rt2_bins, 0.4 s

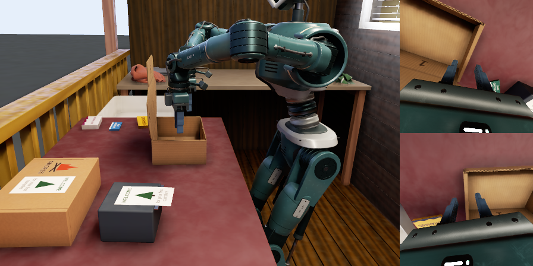R 401 -134 131, 0 2 -100, -13 99 2, 41. L 454 137 134, 1 -2 -100, -8 100 -2, 41. Base. Camera 523 1174 476, -12 -94 -33, -99 13 1

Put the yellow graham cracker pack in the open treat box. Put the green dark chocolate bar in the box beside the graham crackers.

0 86 128 129 128 127 180 64 120 129 128 128 129 133 95 128 128 128
